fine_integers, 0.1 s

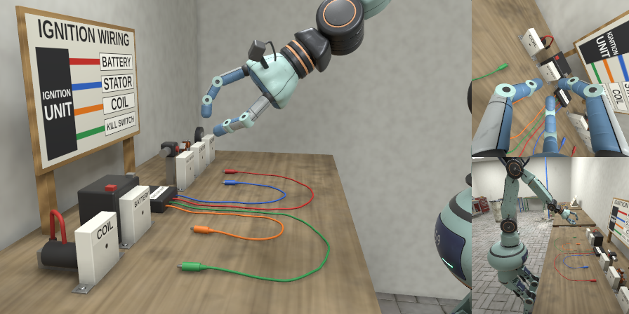R 502 173 221, 77 17 -62, 42 -86 30, 30, tips 0 -23 147, 20 12 146, -20 11 147. Base. Camera 363 813 317, 16 -96 -23, -99 -17 0
50209,17263,22112,26354,8152,13385,2953,0,-2298,14670,1960,1150,14619,-1957,1130,14666,0,0,0

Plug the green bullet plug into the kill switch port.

49251,22249,16703,26349,7958,13180,2964,0,-2280,14700,1980,1170,14629,-1981,1171,14628,-9,0,0
